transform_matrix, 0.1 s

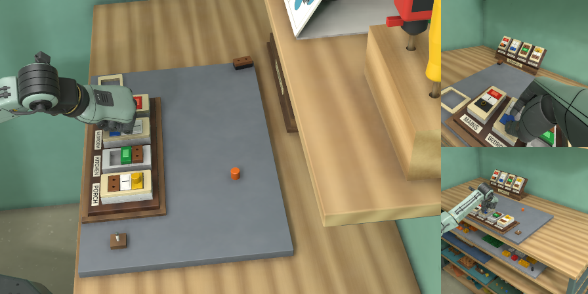R 498 15 83, 0 38 -93, 100 0 0, 5, tips 20 39 149, 22 71 150, 8 54 78, -14 51 70. Camera 460 -1171 1071, 16 72 -68, 96 -26 -5
matrix: 0.003 1.000 0.003 0.498 0.927 -0.004 0.376 0.015 0.376 0.001 -0.927 0.083; gripper: 0.005; thumb: 0.020 0.039 0.149; index: 0.022 0.071 0.150; middle: 0.008 0.054 0.078; ring: -0.014 0.051 0.070

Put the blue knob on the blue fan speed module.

matrix: 0.005 1.000 0.003 0.498 0.927 -0.006 0.374 0.015 0.374 0.001 -0.927 0.083; gripper: 0.006; thumb: 0.020 0.038 0.149; index: 0.022 0.072 0.150; middle: 0.008 0.055 0.078
